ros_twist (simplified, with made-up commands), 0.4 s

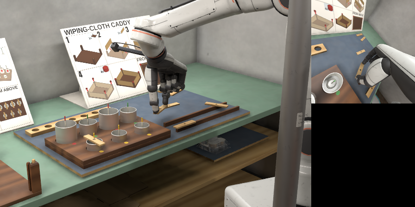R 501 254 873, 0 0 -100, 73 -69 0, 32, tips 22 33 177, 21 109 178, 9 63 92, -14 60 82, -31 59 75. Base. Camera -908 773 1413, 89 -32 -34, -34 -94 -1

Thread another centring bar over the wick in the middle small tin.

twist: {linear: {x: -0.066, y: 0.078, z: 0.051}, angular: {x: 0.00, y: 0.00, z: 0.60}}
gripper: {position: 0.017}
thumb: {thumb_x: 0.000, thumb_y: 0.000, thumb_z: 0.000}
index: {index_x: 0.000, index_y: 0.000, index_z: 0.000}
middle: {middle_x: 0.000, middle_y: 0.000, middle_z: 0.000}
ring: {ring_x: 0.000, ring_y: 0.000, ring_z: 0.000}
little: {little_x: 0.000, little_y: 0.000, little_z: 0.000}
cmd_vel: {linear: {x: 0.000, y: 0.000}, angular: {z: 0.000}}
